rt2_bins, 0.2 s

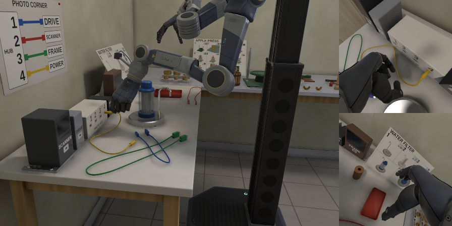R 393 -278 310, 0 0 -100, 100 0 0, 96, tips 15 -12 123, 21 106 124, 4 106 125, -13 107 122, -28 104 102. L 525 200 83, 21 -38 -90, -37 -89 29, 13, tips 17 -27 106, 18 -67 107, 6 -43 74, -10 -40 65, -22 -39 59. Base. Camera 208 1183 433, 11 -94 -33, -99 -13 2

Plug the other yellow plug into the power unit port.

0 128 128 128 128 128 128 0 128 128 128 128 128 128 128 128 128 128 128 128 128 128 128 121 144 126 136 127 89 222 128 128 128 128 128 128 128 128 128 128 128 128 128 128 128 128 128 128
